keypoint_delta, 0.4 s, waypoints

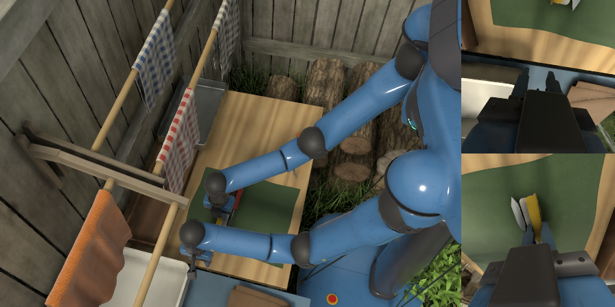R -99 1388 620, 0 100 0, -96 0 28, 17. L -158 1346 447, 0 100 0, 96 0 -28, 37. Base. Camera 1423, -4 85 53, 100 5 0

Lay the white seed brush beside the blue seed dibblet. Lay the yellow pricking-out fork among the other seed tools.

R501501501510501496489501502 L500500500 B500500500
